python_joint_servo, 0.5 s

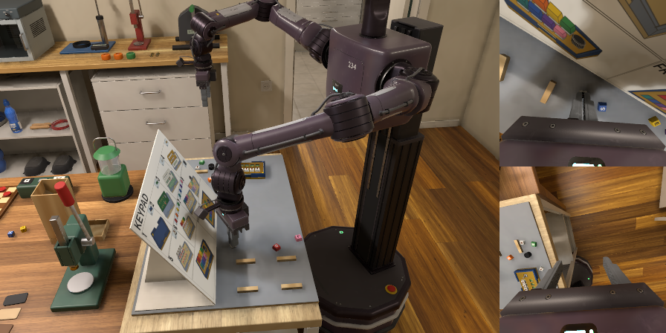R joints 135 60 -135 93 -84 20 -41, 480 -408 188, 0 0 -100, -40 -92 0, 77. L joints 98 24 -122 65 -67 18 -39, 600 208 33, 0 0 -100, 13 -99 0, 3. Torso joints 685. Base. Camera 828 955 800, -30 -78 -56, -93 37 -3
right.servo_j([2.356, 1.054, -2.364, 1.623, -1.468, 0.350, -0.720])
right.gripper.move(0.077)
left.servo_j([1.716, 0.413, -2.129, 1.137, -1.162, 0.322, -0.684])
left.gripper.move(0.003)
torso.move(0.685)
base.move(0.000, 0.000, 0.000)

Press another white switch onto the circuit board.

right.servo_j([2.355, 1.055, -2.364, 1.624, -1.467, 0.349, -0.720])
left.servo_j([1.809, 0.422, -2.093, 1.330, -1.203, 0.305, -0.600])
left.gripper.move(0.000)
